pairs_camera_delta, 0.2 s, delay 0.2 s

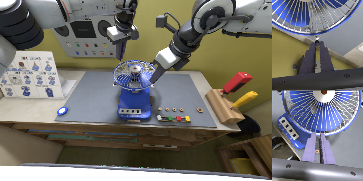R 79 -51 404, -25 40 88, 74 -51 44, 10. L -95 -197 526, -25 39 88, -74 51 -44, 11. Camera 489, 0 -65 -76

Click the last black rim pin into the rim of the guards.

R: position x=+1 y=+4 z=+4 grip=-10 | L: position x=+1 y=+4 z=+4 rotation rx=+0.0 ry=-0.2 rz=+0.1 grip=-11
